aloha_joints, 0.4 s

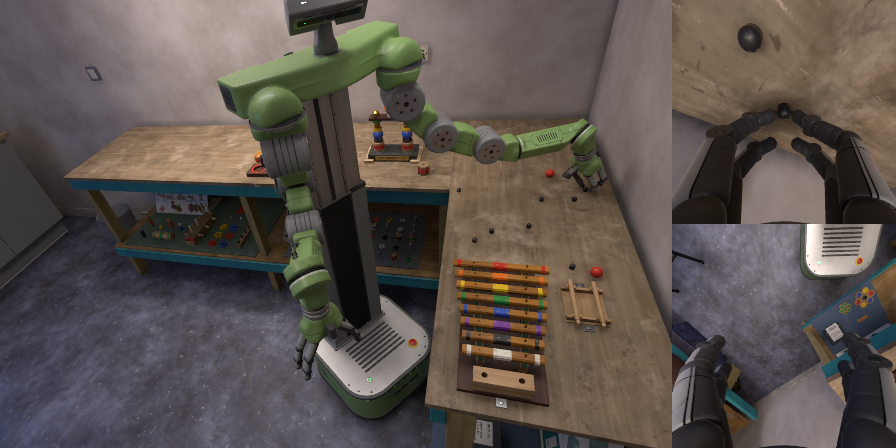R joints 28 -35 90 64 105 165 -13, 387 -360 145, 0 0 -100, 0 100 0, 126, tips 18 -74 147, 18 74 147, -18 74 147, -18 -74 147. L joints 58 38 13 41 151 81 82, 411 778 27, 13 39 -91, -96 30 0, 16, tips 18 15 146, 18 -17 147, -18 -16 146, -18 17 146. Torso joints 743. Base. Camera 906 -571 955, -68 39 -62, 60 79 -15
[1.016, 0.670, 0.229, 0.713, 2.629, 1.418, 1.439, 0.13, 0.018, 0.015, 0.146, 0.018, -0.017, 0.147, -0.018, -0.016, 0.146, -0.018, 0.017, 0.146, 0.492, -0.617, 1.571, 1.111, 1.828, 2.880, -0.235, 1.00, 0.018, -0.074, 0.147, 0.018, 0.074, 0.147, -0.018, 0.074, 0.147, -0.018, -0.074, 0.147, 0.743, 0.000, 0.000, 0.000]

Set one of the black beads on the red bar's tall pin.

[1.016, 0.668, 0.248, 0.666, 2.642, 1.378, 1.458, 0.00, 0.018, 0.012, 0.146, 0.018, -0.012, 0.146, -0.018, -0.011, 0.146, -0.018, 0.011, 0.146, 0.490, -0.617, 1.572, 1.111, 1.827, 2.880, -0.233, 1.00, 0.018, -0.074, 0.147, 0.018, 0.074, 0.147, -0.018, 0.074, 0.147, -0.018, -0.074, 0.147, 0.743, 0.000, 0.000, 0.000]
